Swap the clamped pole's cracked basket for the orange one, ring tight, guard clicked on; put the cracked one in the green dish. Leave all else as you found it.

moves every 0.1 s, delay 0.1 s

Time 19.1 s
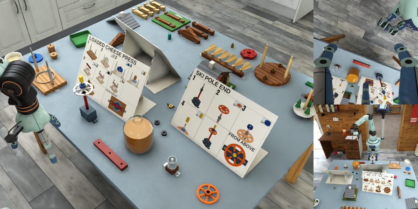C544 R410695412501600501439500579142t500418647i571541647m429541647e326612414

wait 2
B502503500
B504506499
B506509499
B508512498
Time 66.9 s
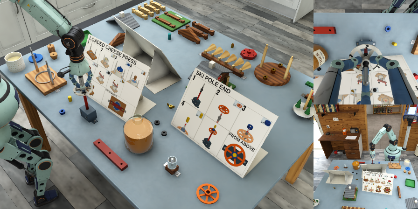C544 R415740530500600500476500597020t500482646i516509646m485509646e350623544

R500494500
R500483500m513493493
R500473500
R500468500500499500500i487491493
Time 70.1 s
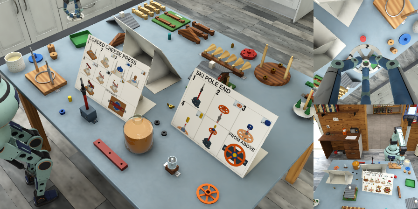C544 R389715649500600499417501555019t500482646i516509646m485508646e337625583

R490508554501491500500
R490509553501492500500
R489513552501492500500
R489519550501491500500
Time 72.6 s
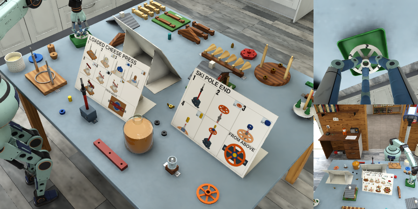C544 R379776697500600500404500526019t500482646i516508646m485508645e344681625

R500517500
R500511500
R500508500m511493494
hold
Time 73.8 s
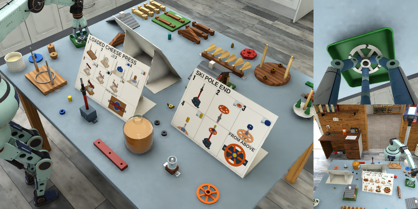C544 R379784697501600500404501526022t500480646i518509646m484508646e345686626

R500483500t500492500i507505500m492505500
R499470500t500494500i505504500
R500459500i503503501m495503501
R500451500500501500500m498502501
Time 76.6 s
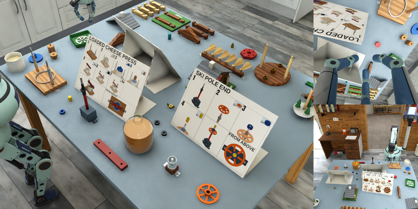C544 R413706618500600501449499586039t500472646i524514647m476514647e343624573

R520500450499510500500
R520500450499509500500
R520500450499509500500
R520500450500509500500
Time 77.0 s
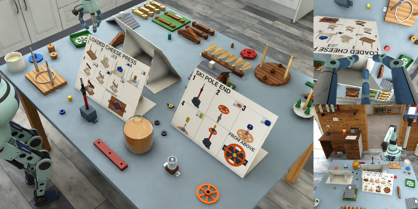C544 R422706596500600501462499592039t500472646i524514647m476514647e345623565

R520501450500509500500
R520501450499509500500
R521500450499509500500
R520500451499509499500
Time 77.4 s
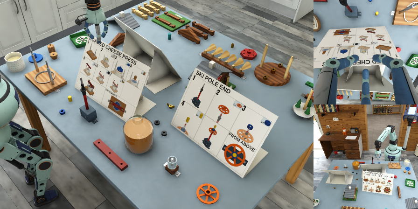C544 R432706574500600501475499597039t500472646i524514647m476514647e349624559

R520500451499507499500
R518500454499505500500
R516501460500503500500
R513500470500502500500
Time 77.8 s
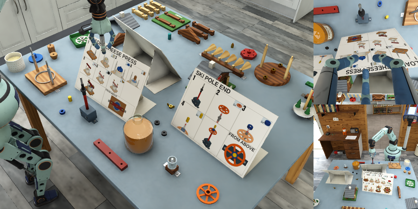C544 R440706554500600501484499599039t500472646i524514647m476514647e355627552

R508500480
R504500490
hold
hold
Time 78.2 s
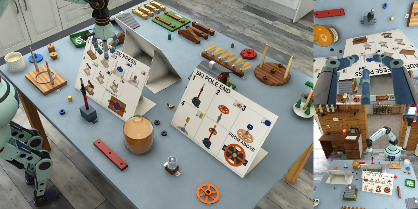C544 R444706546500600501485499599039t500472646i524514647m476514647e359630548

hold
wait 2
B501498500
B502495499
B503491498
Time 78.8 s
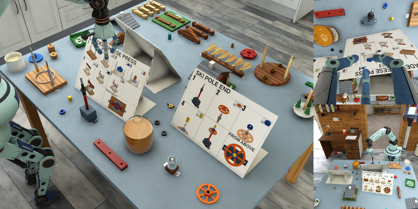C544 R444706546500600500485500599039t500472646i524514647m476514647e359630548

R501501499 B504488498
B504486498
B505484498
B506481497
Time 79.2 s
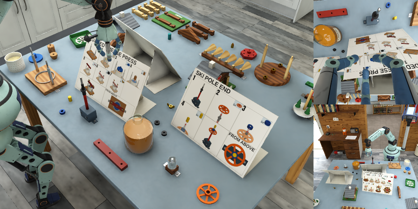C544 R448706542500600500486500599039t500472646i524514647m476514647e363630545

B506478496
B507476496
B508474496
B509472496
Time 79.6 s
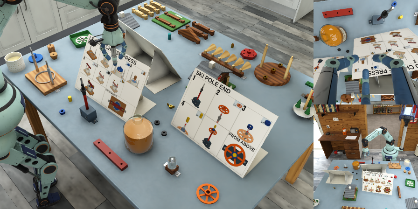C544 R455706534500600500487500599039t500472646i524514647m476514647e370629538

B509469495
B509468495
B510466495
B511465494
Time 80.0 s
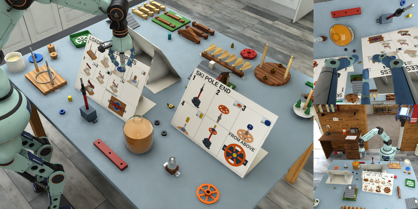C544 R465706523500600500489500599039t500472646i524514647m476514647e380629527

B511464494
B511463494
B511461494
B511461494
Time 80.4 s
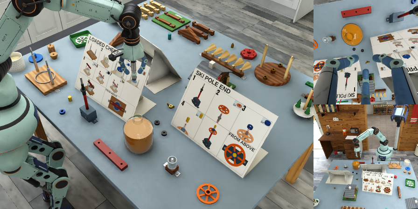C544 R477706509500600500490500600039t500472646i524514647m476514647e392630515

B512461494
B512460494
B512460494
B512461494
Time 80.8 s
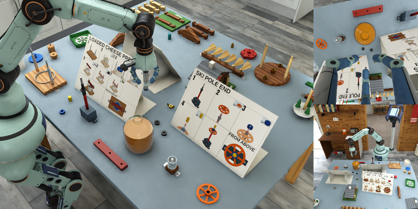C544 R490706494500600500492500600039t500472646i524514647m476514647e405629501

B511462494
B511462494
B511463494
B511464494
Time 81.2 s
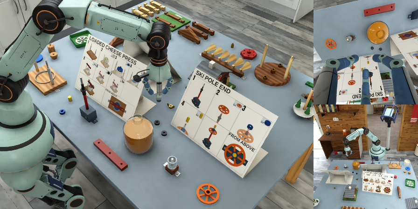C544 R502706478500600500494500600039t500472646i524514647m476514647e417630487

B511465494
B510466494
B509468495
B509469496
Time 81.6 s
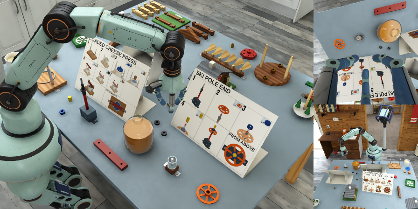C544 R513706464500600500496500600039t500472646i524514647m476514647e428630475

B509471496
B508474496
B507476496
B506478496
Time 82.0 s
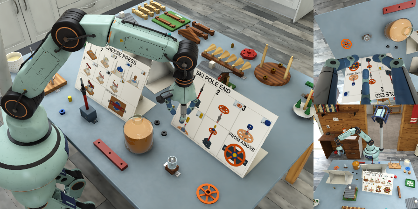C544 R521706452500600501497499600039t500472646i524514647m476514647e437630464

B506481497
B505484497
B504486498
B503489498
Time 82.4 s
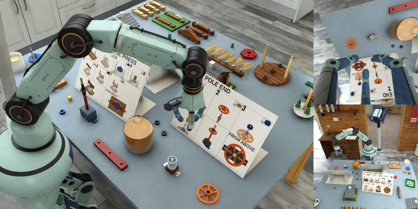C544 R527706444500600501498499600039t500472646i524514647m476514647e443630457

B503492499
B502495499
hold
hold
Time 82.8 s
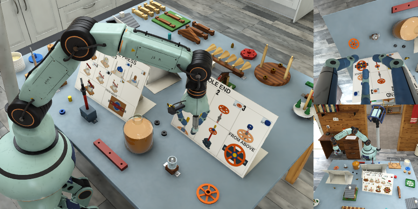C544 R530706441500600501499499600039t500472646i524514647m476514647e446630454

hold
hold
hold
R503510497
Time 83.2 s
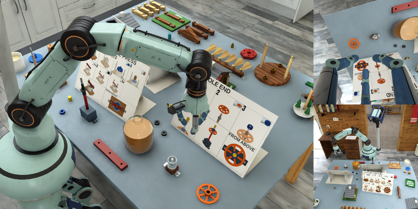C544 R530706441500600500499500600039t500472646i524514647m476514647e446630454

R506521495500499500500
R511532492500497500500
R514540489500495500500
R514545488500495500500
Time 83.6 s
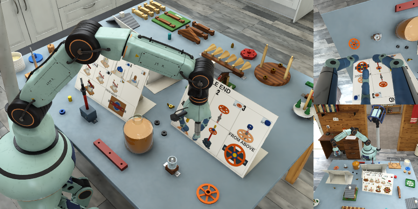C544 R532714439500600500497500600039t500472646i524514647m476514647e450633452

R514546488500495500500
R514546489500494499500
R515545489499494499500
R515546488499494499500
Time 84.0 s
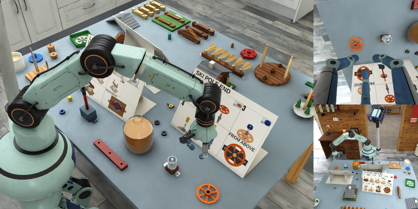C544 R539734434499600501488499599039t500472646i524514647m476514647e459643449

R515545488500494499500
R514546488500495500500
R514545489500495500500
R512541490500496499500
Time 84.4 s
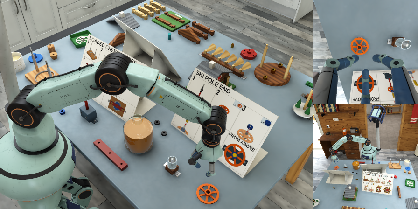C544 R546754428499600500480500598039t500472646i524514647m476514647e469658445

R509536492500497499500
R505527495
R503518498
R501509500
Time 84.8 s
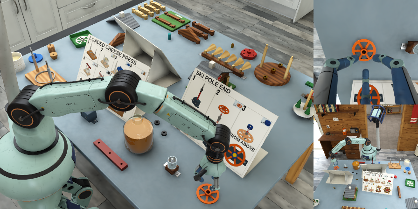C544 R550770425499600500475499597039t500472646i524514647m476514647e474671442

hold
hold
hold
hold
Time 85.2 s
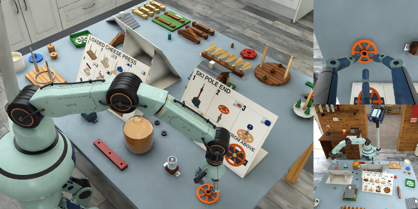C544 R550772425500600500475500597039t500472646i524514647m476514647e474672442

R501510498
R501520496
R500524497
R500523499
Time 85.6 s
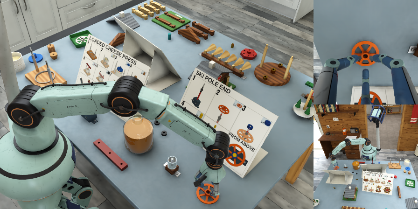C544 R550777424500600500475500597039t500472646i524514647m476514647e475675442

R500518500
R500512500
R499507500
hold
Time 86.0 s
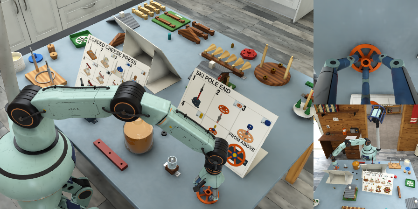C544 R550785424500600500475500597039t500472646i524514647m476514647e477680441

hold
hold
Rt500511500i490495500m510494500
hold
Rt500501500i497498499m503499499
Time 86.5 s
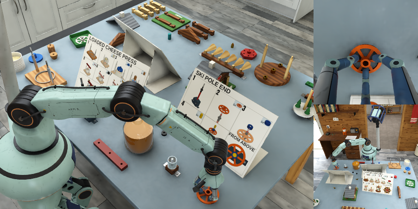C544 R550785424500600500475500597036t500474646i522513647m477513647e477681441

Rt500505498i491495496m508496496
Rt500509496i487492493m513493493
Rt500513495i484491492m515491493
Ri486492493
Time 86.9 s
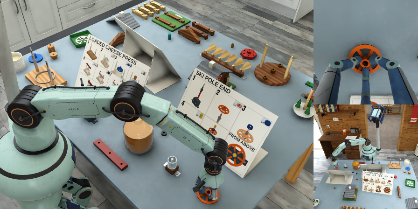C544 R550785424500600500475500597020t500480646i515509646m485509645e477681441

Ri487492493
R501496500
R501488500
R500476500
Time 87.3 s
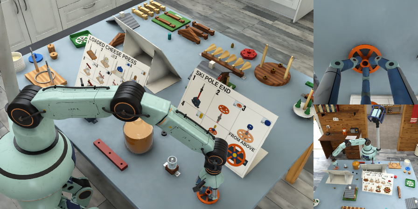C544 R550784424500600500475500597019t500481646i514508645m485509646e477680441

R499465500
R499455501500499500500
R496451504500497500500
R491449508500494500500
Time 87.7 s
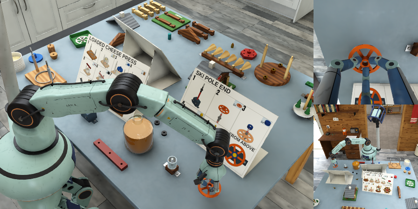C544 R550770424500600500475500597019t500481646i514508645m485509646e474671442

R486450512500490501500
R480455517500489501500
R474460522500488501500
R469466525500487501500
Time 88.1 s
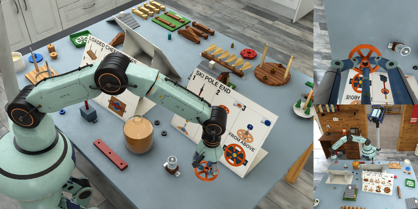C544 R544748429500600500463500593019t500481646i514508645m485509646e466653446

R465472528500487501500
R463479531500487501500i488492494m512491493
R461484533500487501500
R461487534501487501500
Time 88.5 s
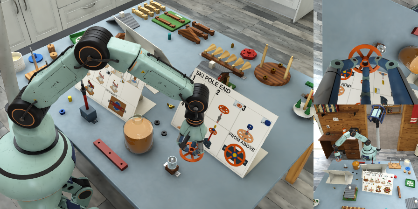C544 R529736441501600499445501584019t500481646i514508645m485509646e452635453

R460488534501487501500
R459489534500487501500
R460490533500488501500
R461490533501488501500
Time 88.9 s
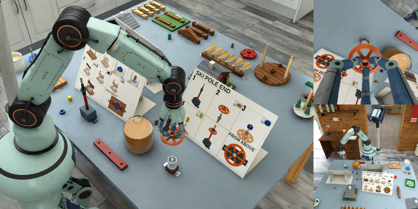C544 R511731455501600499430501571019t500481646i514508646m485509646e437623460

R460489534501487501500
R459489534500487501500
R459489534500487501500
R460490534501487501500
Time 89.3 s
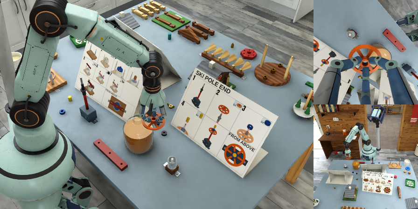C544 R493726469501600499418501557019t500481646i514508646m485509646e421615465

R460489534501487501500
R460489534500488501500
R460489534500488501500
R460490534501487501500
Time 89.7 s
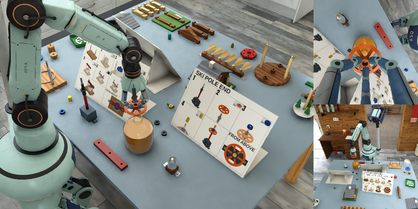C544 R475721483501600499408501540019t500481646i514508646m485509646e405611465

R460490534501487501500
R460489535501487501500i488492493m512490493
R459489535501487501500
R459489535501487501500
